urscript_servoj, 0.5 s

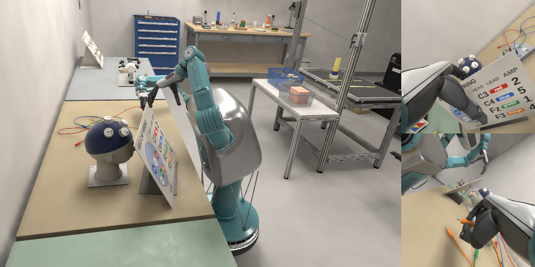R joints 79 93 -45 117 156 -65 -67, 453 -265 94, 1 49 -87, 14 86 49, 2, tips 18 34 106, 18 57 108, 6 45 63. L joints 167 45 -69 108 111 -115 70, 429 194 326, 0 0 -100, -100 0 0, 96, tips 15 12 123, 21 -106 124, 4 -106 125. Torso joints 34. Base. Camera 661 1368 793, -29 -85 -45, -96 28 8
servoj([1.3748, 1.6265, -0.7927, 2.0413, 2.7189, -1.1387, -1.1707]) # right
rq_move(251) # right
set_thumb([0.018, 0.034, 0.106]) # right
set_index([0.018, 0.057, 0.108]) # right
set_middle([0.006, 0.045, 0.063]) # right
servoj([2.9108, 0.7787, -1.2083, 1.8890, 1.9340, -2.0091, 1.2248]) # left
rq_move(0) # left
set_thumb([0.015, 0.012, 0.123]) # left
set_index([0.021, -0.106, 0.124]) # left
set_middle([0.004, -0.106, 0.125]) # left
set_torso([0.034])
set_base([0.000, 0.000, 0.0000])

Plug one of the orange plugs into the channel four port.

servoj([1.4000, 1.6231, -0.7857, 2.0946, 2.7390, -1.0491, -1.4654]) # right
rq_move(255) # right
set_thumb([0.018, 0.037, 0.104]) # right
set_index([0.019, 0.052, 0.105]) # right
